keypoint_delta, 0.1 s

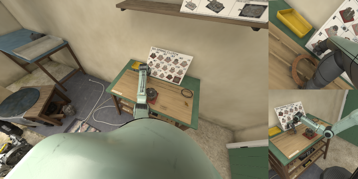R 122 712 685, 6 100 0, 39 -2 92, 115, tips 20 -13 147, 30 125 149, 9 125 150, -13 48 80. Base. Camera 767, 0 81 59, 100 0 0

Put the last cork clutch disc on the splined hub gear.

R500509500499499500501499499t500500500i500500500m500499500r500500500 B500500500
